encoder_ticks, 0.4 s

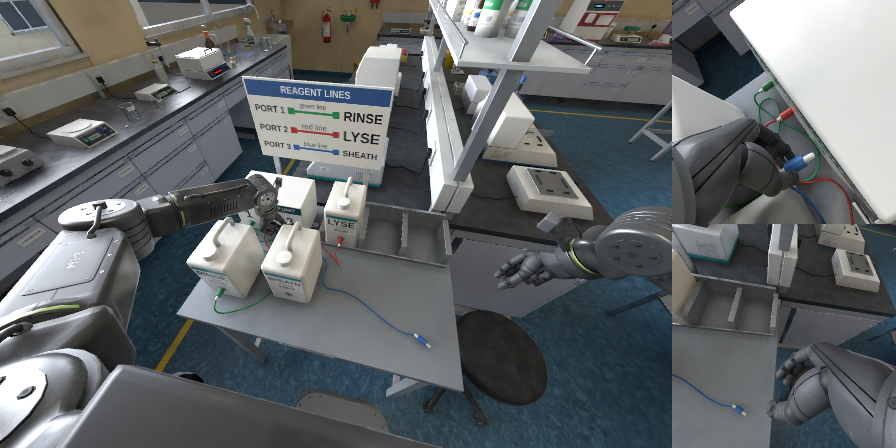R joints 98 82 -101 127 84 -71 82, 406 -272 272, -28 47 -84, 78 -39 -48, 28, tips 13 19 104, 20 60 106, 5 60 105, -9 34 56, -18 33 50. L joints 70 49 -91 79 72 -68 130, 571 286 108, 15 -54 -83, -1 -84 54, 10, tips 13 -26 104, 20 -49 106, 5 -48 105, -8 -36 47, -18 -35 42. Torso joints 869. Base. Camera 131 15 687, 65 13 -75, 20 -98 0
3161,2980,896,3489,3006,1245,2976,28,13,19,104,20,60,106,5,60,105,-9,34,56,-18,33,50,2846,2603,1010,2951,2862,1273,3527,10,13,-26,104,20,-49,106,5,-48,105,-8,-36,47,-18,-35,42,869,0,0,2048

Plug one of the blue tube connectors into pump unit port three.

3160,2981,895,3489,3004,1247,2977,28,13,19,104,20,61,105,5,60,105,-9,34,56,-18,33,50,2822,2573,1003,2881,2906,1292,3550,0,17,-43,98,17,-34,99,5,-44,103,-8,-36,46,-18,-35,43,870,0,0,2048
